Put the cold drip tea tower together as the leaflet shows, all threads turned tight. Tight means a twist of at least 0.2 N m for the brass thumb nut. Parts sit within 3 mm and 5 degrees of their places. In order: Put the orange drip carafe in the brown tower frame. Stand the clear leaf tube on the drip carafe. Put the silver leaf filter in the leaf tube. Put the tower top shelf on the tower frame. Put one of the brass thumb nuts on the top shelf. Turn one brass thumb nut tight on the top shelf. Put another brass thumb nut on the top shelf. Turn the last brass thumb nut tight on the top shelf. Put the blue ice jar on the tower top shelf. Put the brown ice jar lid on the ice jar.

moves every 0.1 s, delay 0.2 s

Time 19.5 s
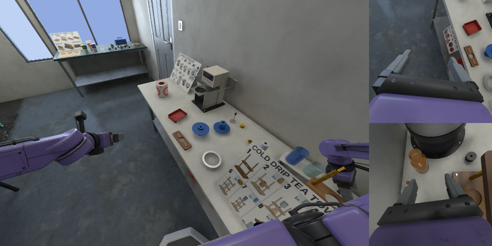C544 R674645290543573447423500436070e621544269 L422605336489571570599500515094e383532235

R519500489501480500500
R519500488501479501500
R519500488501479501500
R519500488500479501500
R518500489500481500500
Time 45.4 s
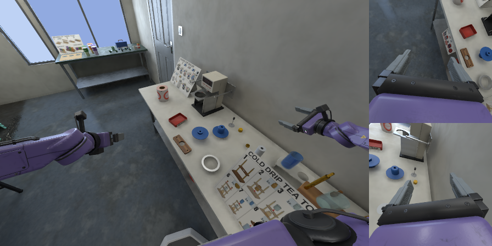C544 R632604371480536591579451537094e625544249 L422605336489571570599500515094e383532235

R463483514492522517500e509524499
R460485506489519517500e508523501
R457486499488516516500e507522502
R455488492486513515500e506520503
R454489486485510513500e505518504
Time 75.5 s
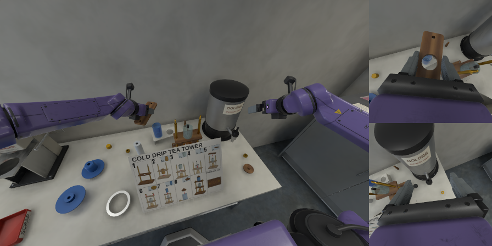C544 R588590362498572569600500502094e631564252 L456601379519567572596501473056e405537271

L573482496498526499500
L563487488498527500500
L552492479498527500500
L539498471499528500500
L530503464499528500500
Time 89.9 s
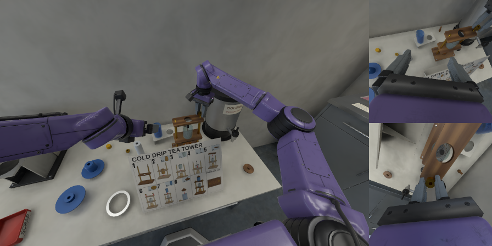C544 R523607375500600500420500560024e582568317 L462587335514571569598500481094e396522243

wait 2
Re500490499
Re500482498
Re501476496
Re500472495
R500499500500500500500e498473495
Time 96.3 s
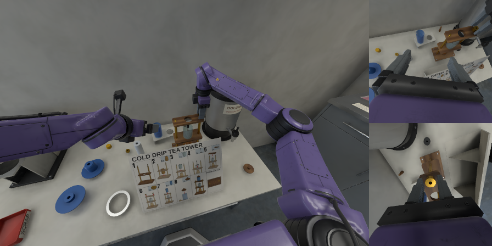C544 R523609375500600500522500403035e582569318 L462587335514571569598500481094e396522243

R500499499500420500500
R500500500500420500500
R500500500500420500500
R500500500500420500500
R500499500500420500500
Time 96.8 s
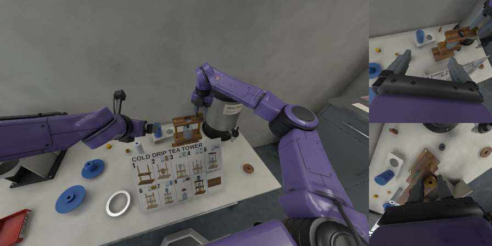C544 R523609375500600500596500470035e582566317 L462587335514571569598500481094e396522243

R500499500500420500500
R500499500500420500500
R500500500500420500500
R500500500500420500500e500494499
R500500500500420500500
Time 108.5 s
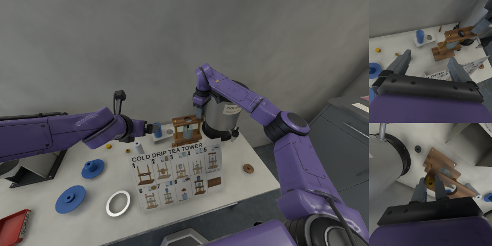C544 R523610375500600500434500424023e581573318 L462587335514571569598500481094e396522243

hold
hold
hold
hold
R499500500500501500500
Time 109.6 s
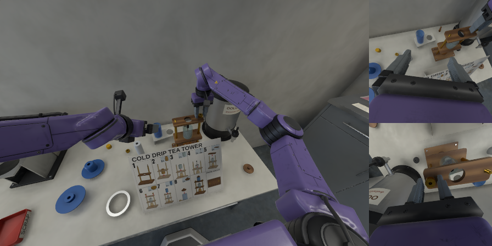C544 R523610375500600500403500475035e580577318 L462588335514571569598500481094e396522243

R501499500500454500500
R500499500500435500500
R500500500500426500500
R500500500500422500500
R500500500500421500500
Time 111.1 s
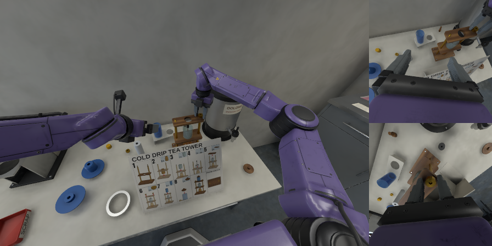C544 R523610375500600500594500465035e582566317 L462587335514571569598500481094e396522243

R500500500500420500500
R500500500500420500500e500494499
R500500500500420500500
R500500500500420500500
R500499500500420500500
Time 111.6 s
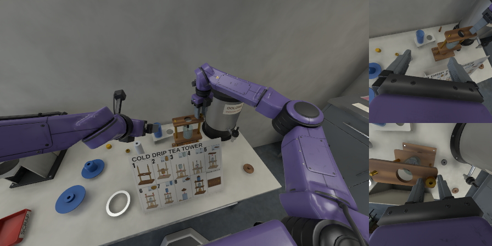C544 R523610375500600500578500563035e582562316 L462587335514571569598500481094e396522243

R501499500500420500500
R500499500500420500500
R500500500500420500500
R500500500500420500500
R500500500500424500500
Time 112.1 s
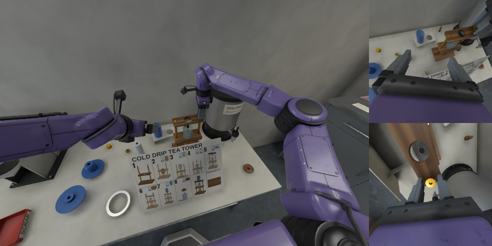C544 R523610375500600500484500599035e582559316 L462587335514571569598500481094e396522243

R500500500500444500500
R500500500500466500500
hold
R500500500500495500465
R501500500
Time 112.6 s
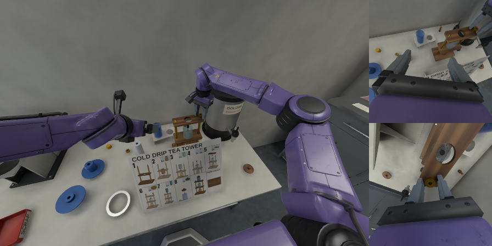C544 R523610375500600500419500558035e582557315 L462587335514571569598500481094e396522243

hold
hold
R500500500500504500500
R500500500500523500500e500506502
R500500500500546500500
R500500500500565500500
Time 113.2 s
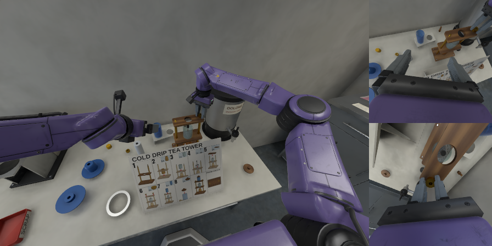C544 R523610375500600500418500558023e582557315 L462587335514571569598500481094e396522243

R500500500500574500500
R500500500500578500500
R501500500500579500500
R501500500500580500500
R501500499500580500500
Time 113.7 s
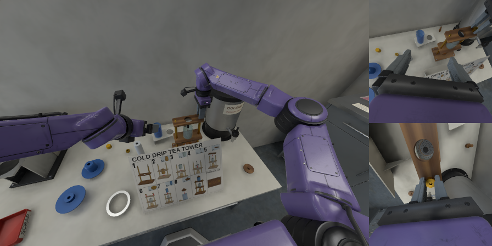C544 R523610375500600500488500599023e582559316 L462587335514571569598500481094e396522243

R501500499500580500500e501510502
R500500499500580500500
R500500499500580500500
R500500498500580501500
R500500498500580501500
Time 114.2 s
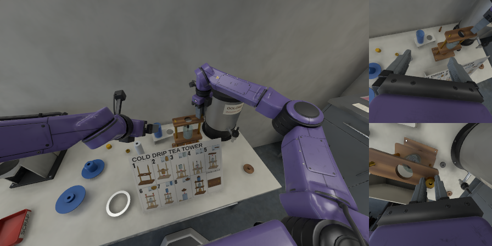C544 R523610375500600500580500560023e582562316 L462588335514571569598500481094e396522243

R500500498500580501500
R500500498500580501500
R499500498500580501500e500513502
R499500498500580501500
R499500498500580501500
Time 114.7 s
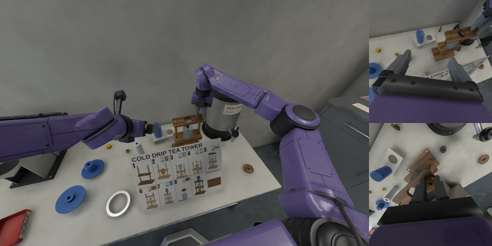C544 R523610375500600500592500461023e582565317 L462588335514571569598500481094e396522243

R499500498500579501500
R499500498500579501500
R498500499500579501500
R498500499500580501500
R498500499500580501500
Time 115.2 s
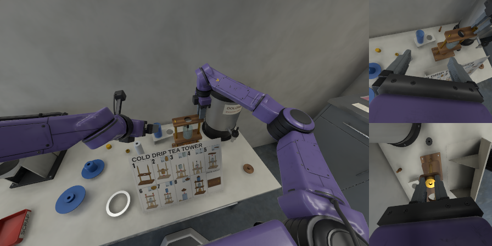C544 R523610375500600500513500401023e582569317 L462588335514571569598500481094e396522243

R498500499500580501500e497515502
R498500500500580501500
R498500500500576501500
R499500500500557501500
hold
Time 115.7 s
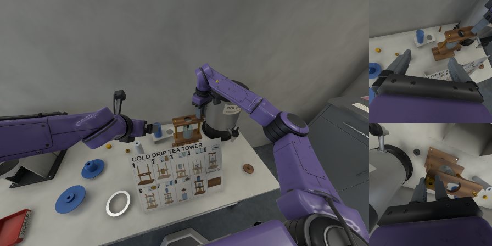C544 R523610375500600500421500439023e581574318 L462587335514571569598500481094e396522243

hold
hold
R499500500500502500500
hold
hold
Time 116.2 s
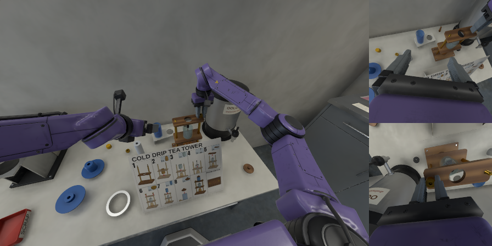C544 R523610375500600500403500474023e581576318 L462587335514571569598500481094e396522243

R499500500500500500512
hold
hold
hold
R500500500500496500500
R500500500500477500500
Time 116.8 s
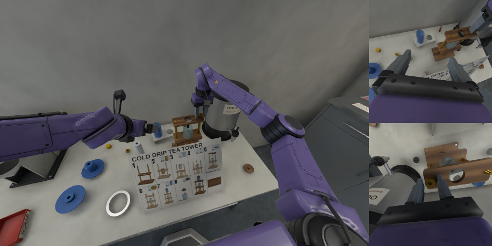C544 R523610375500600500403500475035e581576318 L462587335514571569598500481094e396522243

R500500500500454500500
R500500500500435500500
R500500500500426500500
R501500500500422500500
R501499500500421500500
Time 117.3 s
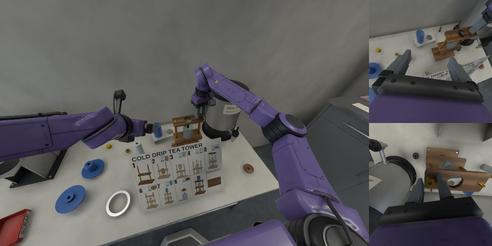C544 R523610375500600500418500443035e581574318 L462587335514571569598500481094e396522243

R500499500500420500500
R500499500500420500500e500491500
R500500500500420500500
R500500500500420500500
R500500500500420500500
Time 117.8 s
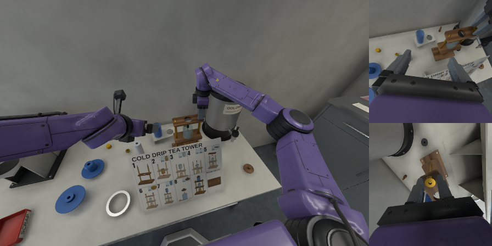C544 R523610375500600500507500400035e582570318 L462587335514571569598500481094e396522243

R500500500500420500500
R500499500500420500500
R500500500500420500500
R500499499500420500500
R500500500500420500500
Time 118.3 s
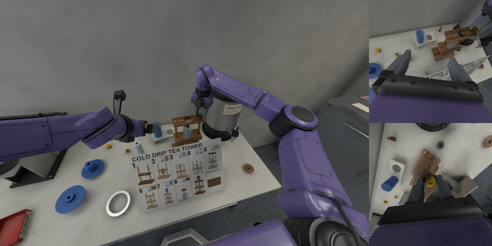C544 R523610375500600500590500456035e582566317 L462587335514571569598500481094e396522243

R500499499500420500500
R500500500500420500500
R500500500500420500500e500494499
R500500500500420500500
R500500500500420500500
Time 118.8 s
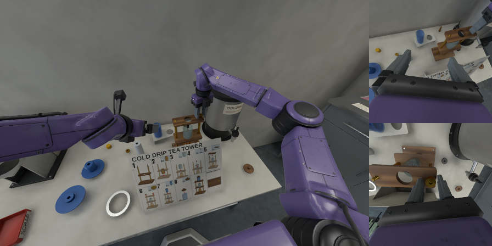C544 R523610375500600500583500555035e582562316 L462587335514571569598500481094e396522243

R500500500500420500500
R500500500500420500500
R500499500500420500500
R500499500500420500500
R500499500500424500500
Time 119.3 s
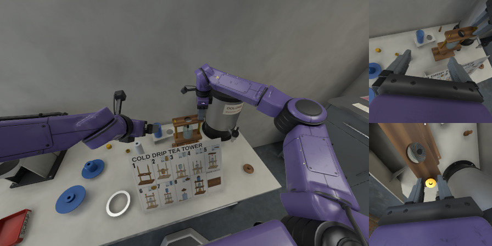C544 R523610375500600500494500600035e582559316 L462588335514571569598500481094e396522243

R500500500500443500500e499498500
hold
hold
R500499500500495500465
hold
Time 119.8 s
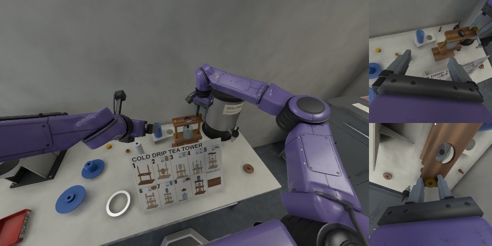C544 R523610375500600500419500559035e582557315 L462588335514571569598500481094e396522243

hold
hold
R500499500500504500500
R500500500500522500500
R500500500500544500500
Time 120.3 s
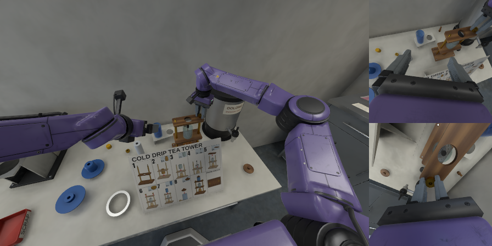C544 R523610375500600500417500555023e582557315 L462587335514571569598500481094e396522243

R500500500500561500500
R500500500500570500500
R500500500500574500500
R500500500500575500500
R500500499500576500500e501509502
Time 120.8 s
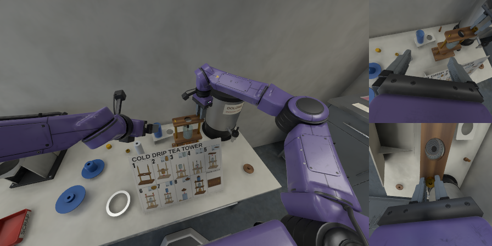C544 R523610375500600500455500589023e582558316 L462587335514571569598500481094e396522243

R500500499500576500500
R500500499500576500500
R500500499500576500500
R500500499500576500500
R500500499500576500500
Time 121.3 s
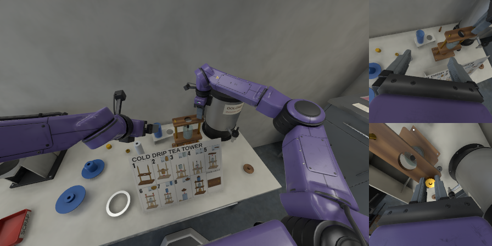C544 R523610375500600500550500587023e582561316 L462588335514571569598500481094e396522243

R500500499500576500500
R500500499500576500500e501512501
R500500499500576500500
R499500499500575500500
R499500499500575500500
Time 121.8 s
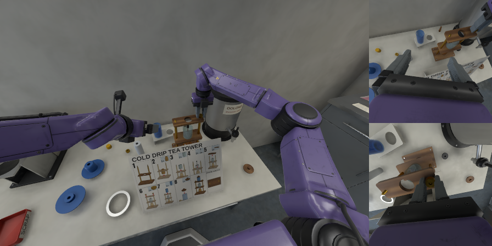C544 R523610375500600500600500506023e582564317 L462588335514571569598500481094e396522243

R499500499500576500500
R499500499500576500500
R499500499501572500500
R499499499501554500500
hold
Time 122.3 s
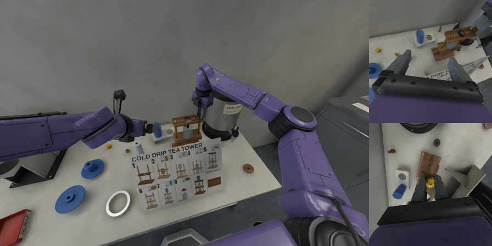C544 R523610375500600499560500420023e582567317 L462587335514571569598500481094e396522243

hold
hold
hold
hold
R499499499500506500500
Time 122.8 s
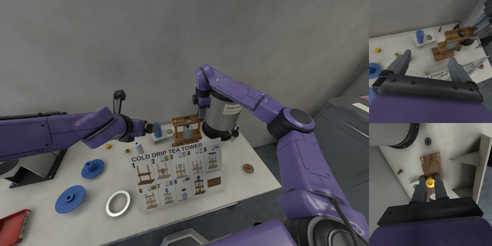C544 R523610375500600500517500402023e582569317 L462587335514571569598500481094e396522243

R499499499500510500500
R499499499500510500500
hold
hold
hold
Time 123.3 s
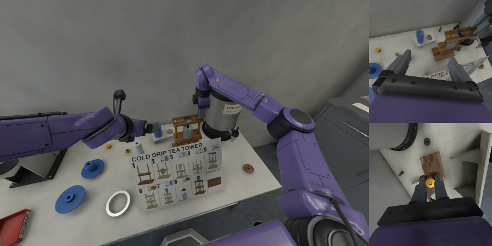C544 R523610375500600500511500401023e582569317 L462587335514571569598500481094e396522243

hold
R499499499500501501514
hold
hold
R500500500
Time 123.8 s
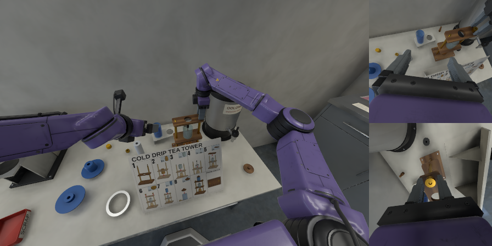C544 R523610375500600500508500400037e582569317 L462587335514571569598500481094e396522243

hold
hold
R501488500500499499500
R502477499501497498500
R504471498502491496500
R506474496503484494500
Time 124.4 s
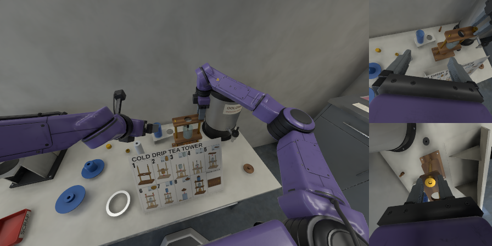C544 R523609375500600500508500400037e582569317 L462587335514571569598500481094e396522243

R507481495503479492500
R508486494504476491500
R508490494504476490500
R508492494505475490503
R508494494505475490500
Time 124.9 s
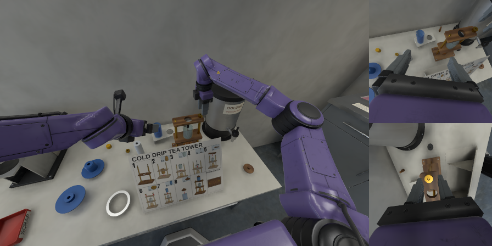C544 R525600374508600505530502405037e582562316 L462587335514571569598500481094e396522243

R508495494505475491503
R507496494505475491500e511496495
R506497494506475491506
R505499494507475492500
R504500494508475492509
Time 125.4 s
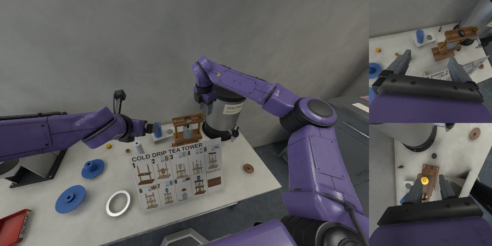C544 R528598371517597516559503420049e586558314 L462587335514571569598500481094e396522243

R502501494508475493500
R501501494508475494510
R501502494509476494500
R500503494509476495510
R500504493510476495500
